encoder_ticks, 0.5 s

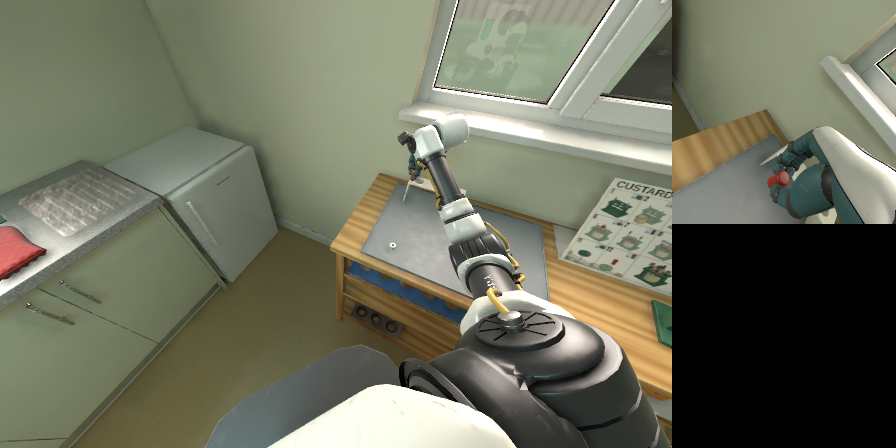R joints 33 43 84 27 -84 20, 529 -551 1087, 0 0 -100, 89 -46 0, 10, tips 15 34 124, 23 59 125, 6 59 125, -10 42 56, -22 42 51. Torso joints 441. Base. Head -25 48. Camera 63 -40 1542, 61 -28 -74, -42 -91 0
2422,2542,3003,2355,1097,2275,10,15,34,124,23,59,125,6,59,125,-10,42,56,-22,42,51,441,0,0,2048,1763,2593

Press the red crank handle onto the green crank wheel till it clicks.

2438,2551,3000,2368,1084,2262,0,17,51,119,22,49,122,5,51,122,-11,42,57,-21,41,51,441,0,0,2048,1763,2593
